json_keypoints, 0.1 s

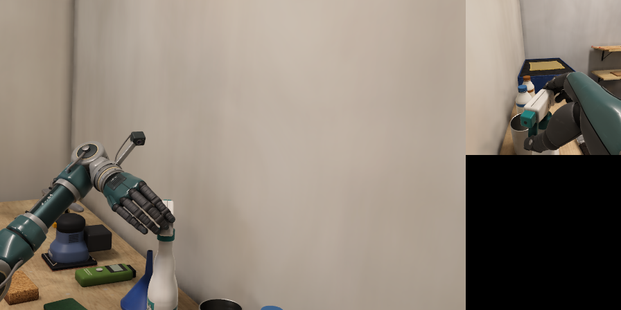R 550 -514 1119, -1 -77 -63, -85 -32 41, 82, tips 15 -1 125, 21 97 125, 4 96 125, -13 92 122, -28 94 107. Camera -534 -883 1492, 95 22 -20, 24 -97 8
{"arm": {"points": [552.3, -421.0, 1194.8, 594.2, -497.5, 1097.8, 506.7, -530.2, 1139.9], "thumb": [15.4, -1.1, 124.7], "index": [20.7, 97.0, 125.3], "middle": [3.8, 95.8, 125.4], "ring": [-12.5, 92.0, 121.9], "little": [-28.1, 94.1, 107.5]}}

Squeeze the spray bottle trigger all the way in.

{"arm": {"points": [552.2, -421.0, 1195.2, 572.2, -505.8, 1108.8, 528.4, -522.1, 1129.9], "thumb": [16.6, 36.5, 122.2], "index": [20.7, 76.8, 126.9], "middle": [4.3, 86.1, 124.9], "ring": [-12.5, 92.3, 121.9], "little": [-28.1, 93.8, 107.8]}}
